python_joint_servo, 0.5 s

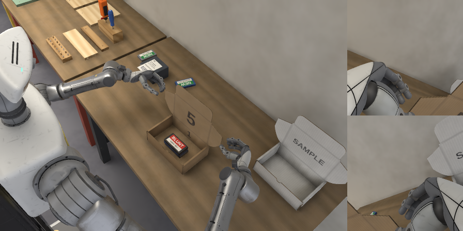R joints 20 49 -25 100 92 -30 35, 662 -213 178, 2 93 -37, 100 -2 0, 23, tips 15 31 134, 25 71 136, 7 70 135, -11 71 131. L joints 8 36 -17 114 55 -37 59, 624 190 180, 16 -90 -41, -98 -18 0, 24, tips 15 -31 134, 25 -71 135, 6 -71 135, -11 -71 132. Torso joints 794. Base. Camera 61 -603 1176, 41 49 -77, 79 -61 3
right.servo_j([0.351, 0.854, -0.444, 1.750, 1.614, -0.515, 0.602])
right.gripper.move(0.023)
right.move_thumb(0.015, 0.031, 0.134)
right.move_index(0.025, 0.071, 0.136)
right.move_middle(0.007, 0.070, 0.135)
right.move_ring(-0.011, 0.071, 0.131)
left.servo_j([0.141, 0.634, -0.291, 1.985, 0.955, -0.637, 1.029])
left.gripper.move(0.024)
left.move_thumb(0.015, -0.031, 0.134)
left.move_index(0.025, -0.071, 0.135)
left.move_middle(0.006, -0.071, 0.135)
left.move_ring(-0.011, -0.071, 0.132)
torso.move(0.794)
base.move(0.000, 0.000, 0.000)

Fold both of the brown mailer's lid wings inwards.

right.servo_j([0.351, 0.855, -0.447, 1.754, 1.603, -0.513, 0.613])
right.move_index(0.024, 0.071, 0.136)
right.move_middle(0.007, 0.070, 0.136)
left.servo_j([0.148, 0.628, -0.292, 1.962, 0.988, -0.609, 1.012])
left.move_thumb(0.015, -0.030, 0.134)
left.move_middle(0.007, -0.070, 0.135)
